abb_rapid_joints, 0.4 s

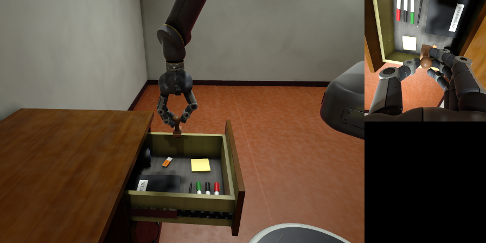R joints -22 46 -8 101 0 39 -52, 591 151 242, -1 0 -100, 64 77 0, 26, tips 0 -23 175, 30 17 176, 0 26 178, -30 17 176. Torso joints 767. Camera 56 619 626, 64 -59 -49, -69 -73 -2
MoveAbsJ [-21.6,46.4,-7.5,100.9,0.2,39.2,-52.3], vmax, fine, tool0;
g_MoveTo 26.2;
Set_thumb [0.0,-23.4,174.8];
Set_index [30.3,16.8,176.2];
Set_middle [0.0,26.1,178.3];
Set_ring [-30.3,16.8,176.2];
Set_torso [767.1];

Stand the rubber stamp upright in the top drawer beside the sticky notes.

MoveAbsJ [-19.0,57.7,-5.2,97.4,3.0,29.6,-51.0], vmax, fine, tool0;
g_MoveTo 11.7;
Set_thumb [0.0,-16.1,172.0];
Set_index [30.3,16.7,176.2];
Set_middle [0.0,15.0,175.1];
Set_ring [-30.3,16.7,176.2];
